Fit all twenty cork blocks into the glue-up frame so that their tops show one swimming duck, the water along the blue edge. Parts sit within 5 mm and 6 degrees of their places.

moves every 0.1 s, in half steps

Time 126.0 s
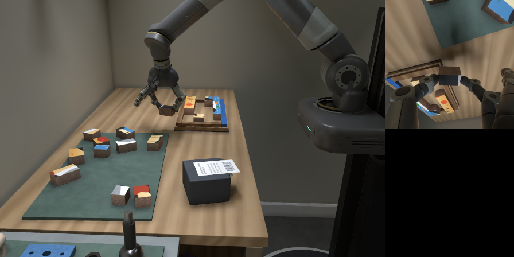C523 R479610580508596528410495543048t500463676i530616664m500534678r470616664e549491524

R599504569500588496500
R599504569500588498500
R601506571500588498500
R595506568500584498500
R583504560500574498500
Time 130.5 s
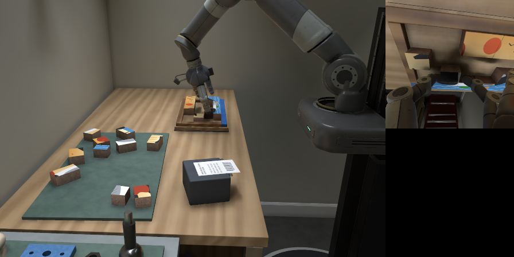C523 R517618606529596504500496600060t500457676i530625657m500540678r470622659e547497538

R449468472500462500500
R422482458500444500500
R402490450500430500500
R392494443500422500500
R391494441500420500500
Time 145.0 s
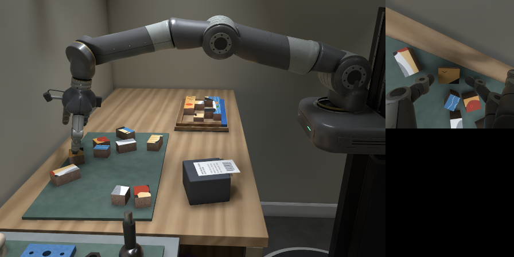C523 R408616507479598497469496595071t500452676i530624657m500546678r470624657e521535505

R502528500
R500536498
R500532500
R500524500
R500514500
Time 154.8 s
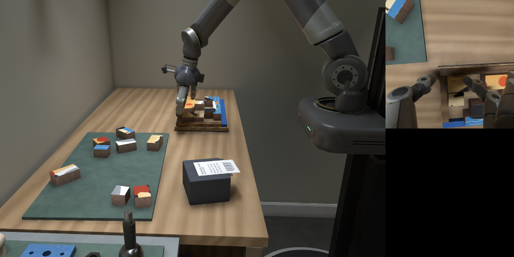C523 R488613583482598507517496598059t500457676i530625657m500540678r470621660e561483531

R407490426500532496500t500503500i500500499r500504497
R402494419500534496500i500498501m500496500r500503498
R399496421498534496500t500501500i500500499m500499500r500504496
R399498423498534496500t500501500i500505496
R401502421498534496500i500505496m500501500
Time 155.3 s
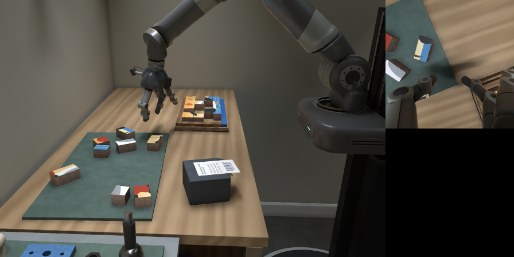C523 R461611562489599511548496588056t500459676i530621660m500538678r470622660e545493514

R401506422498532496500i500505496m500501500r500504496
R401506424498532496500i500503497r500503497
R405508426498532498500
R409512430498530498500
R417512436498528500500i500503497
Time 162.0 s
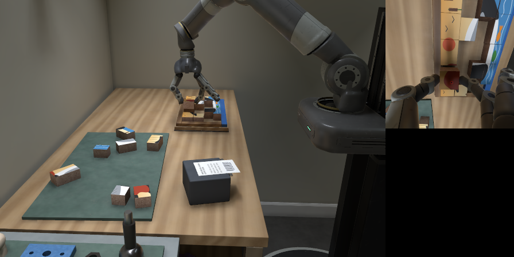C523 R498611606504600497600496495042t500465676i530616664m500531678r470618663e543500532

R502512502
R500514500
R500510500
R500504502
R500504500508500500500
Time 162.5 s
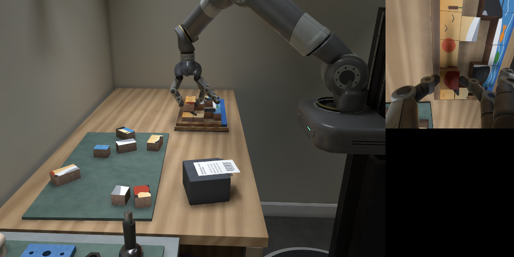C523 R498614606504600497600496495042t500465676i530616664m500531678r470618663e542501533

R498508494514500499500
R498512490516500499500
R500516492514500501500
R500518496508500500500
R500520498
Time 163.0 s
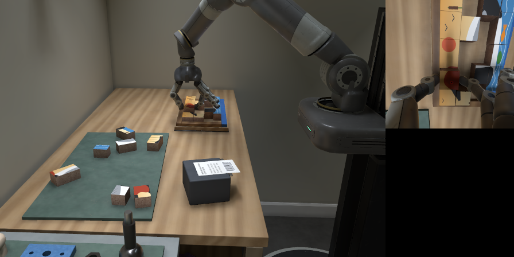C523 R498617605504600508600496495042t500465676i530616664m500531678r470618663e541500526

R496520500
R496516500
R498510500
R500506500
hold
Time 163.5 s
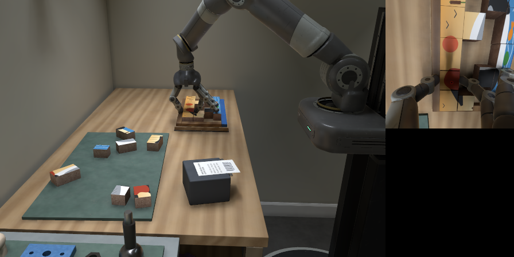C523 R498622605505600508600496495042t500466676i530616664m500531678r470618663e539502527

hold
R500502500t500501500i500502499m500498499r500501499
R500504500t500501500i500501500m500499500r500501500
Rt500498500m500502500
Rt500497500m500503500
Rt500495500m500504500r500501500
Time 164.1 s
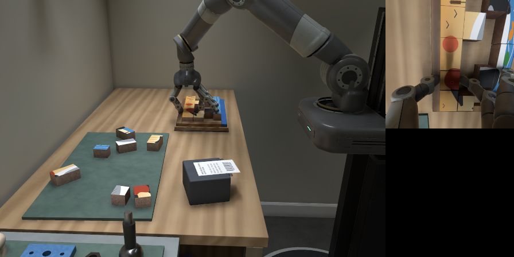C523 R498622605504600508600496495044t500466675i530617664m500533678r470617663e539502527

Rt500493501i500502498m500505500r500502498
Rt500492501i500505496r500504497
Rt500492501i500506495r500504496
Rt500492501i500505496r500505496
Rt500493501i500505495r500505496
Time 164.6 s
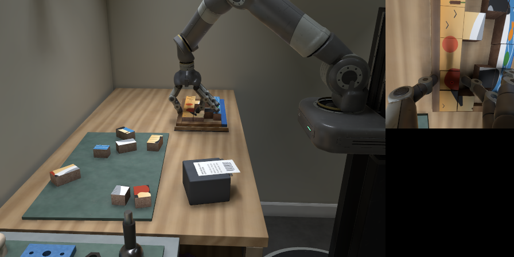C523 R498622605504600508600497495054t500460675i530621661m500538678r470619662e539502527

Rt500494501i500504496r500505496
Rr500504496
Rt500501500i500503497r500503497
Rt500503500
Rt500504500
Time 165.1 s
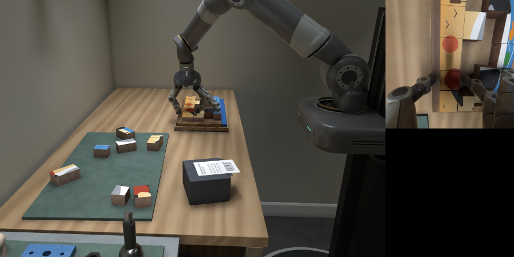C523 R498622605504600508600496495058t500457676i530619662m500538678r470624657e539502527

Rt500504500i500503497
Rt500502500i500506495m500499500
R496484496500498500500t500506500m500495500
R492460490500496500500
R481452475500488500500t500503499i500502498m500497499r500499501
R468466459498480498500t500503499i500498501m500496499r500495504
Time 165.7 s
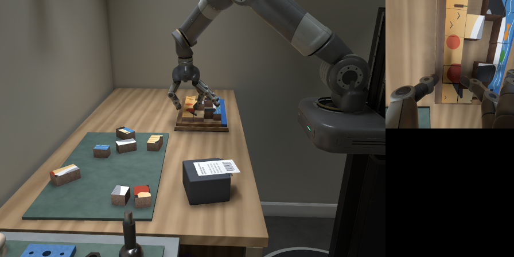C523 R496615602504600508600496499047t500463676i530624658m500534678r470624657e541499524

R449482438498470498500i500500499r500499501
R435490421498460500500t500502500i500498502r500497503
R428492409498456500500i500497503r500497503
R428494411498456498500i500501499m500499500r500501499
R426498411496456498500i500502498m500502501r500503497
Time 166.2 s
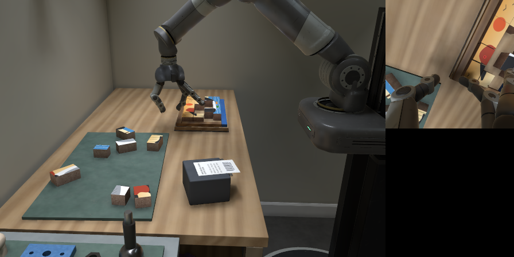C523 R478612581502600508593495535042t500465676i530621661m500531677r470621661e541498516

R428498409496456500500i500504496m500502501
R428498409498456500500
R428500409498456500500
R428502411498456498500
R428504411496456498500
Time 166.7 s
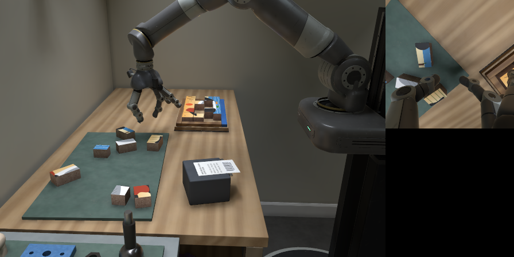C523 R458612556501600506570495571044t500465676i530624657m500532678r470625657e537502509

R426504411498456500500
R426508411498456500500
R428510409498456498500
R428510411498454498500
R434510417498458500500
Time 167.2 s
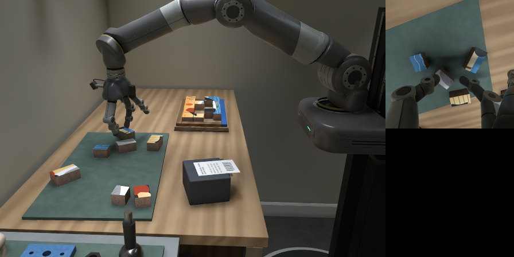C523 R440614533501600505538494592044t500465676i530625657m500532678r470625657e529515504

R443510427498466500500
R454508444498474500500
R466506460498480500500
R479504475500486500500
R489502485500492502500
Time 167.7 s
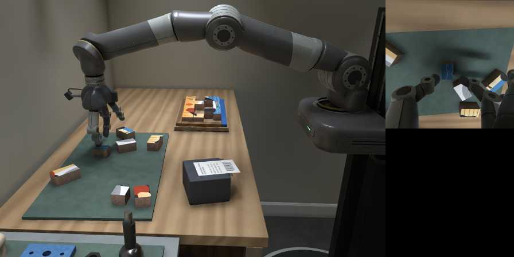C523 R427616517501600505510495599044t500465676i530625657m500532678r470625657e523529503

R494500494
R498500498
hold
hold
R500502502
R500514502
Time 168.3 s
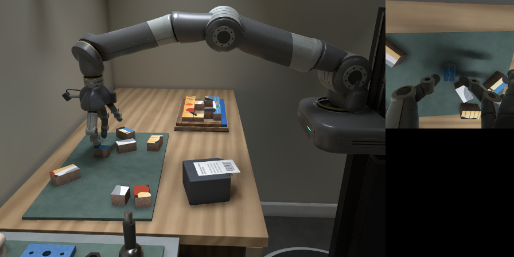C523 R426616516500600505509495599044t500465676i530625657m500532678r470625657e523529502

R500526502
R500532502498500500500
R500530502
R500522502
R500514498
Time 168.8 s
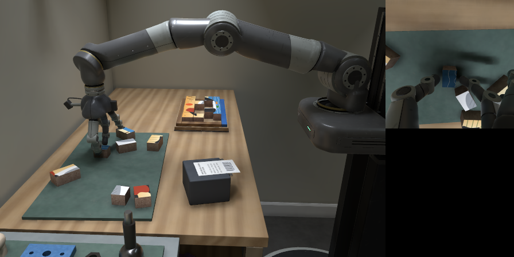C523 R426623516500600504509496599044t500465676i530625657m500532678r470625657e522532503

hold
R500502500
hold
hold
Rt500504500m500495500
hold
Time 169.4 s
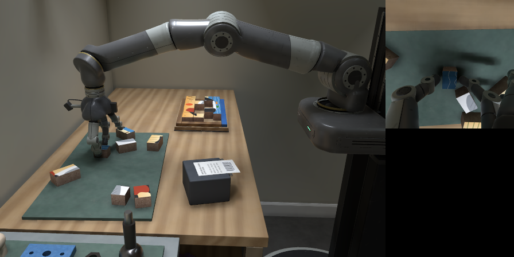C523 R426624516500600504509496600041t500467676i530625657m500531678r470625657e522533503

Rt500504500m500495500
Rt500504500m500495500
Rt500504500m500495500
Rt500504501m500495500
Rt500504501m500499500
Rt500501500i500498502m500496499r500498502
